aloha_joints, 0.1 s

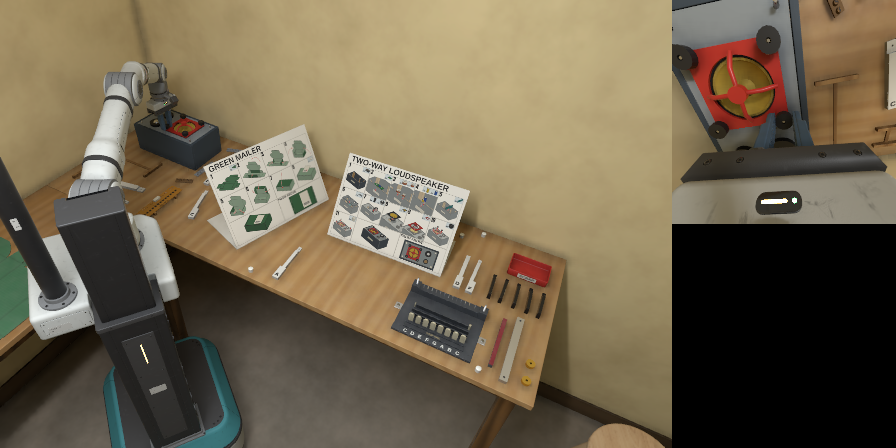R joints 22 68 46 0 66 127, 743 -275 943, 0 0 -100, -51 86 1, 23. Torso joints 599. Base. Camera -1058 -98 2012, 64 -35 -68, -44 -90 5
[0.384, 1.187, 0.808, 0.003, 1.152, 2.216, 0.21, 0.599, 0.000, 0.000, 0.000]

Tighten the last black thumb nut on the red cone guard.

[0.385, 1.186, 0.810, 0.006, 1.150, 2.574, 0.15, 0.599, 0.000, 0.000, 0.000]
